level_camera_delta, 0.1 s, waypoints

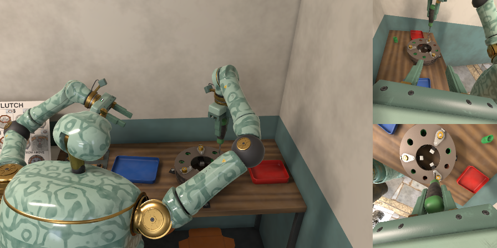R 138 717 1054, 0 100 0, 65 0 76, 29. L -212 705 1100, 88 42 -24, -27 1 -96, 52. Base. Camera 991, 1 55 84, 100 -2 0

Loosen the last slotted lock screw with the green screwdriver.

R499501501500554500490 L501500500 B500500500
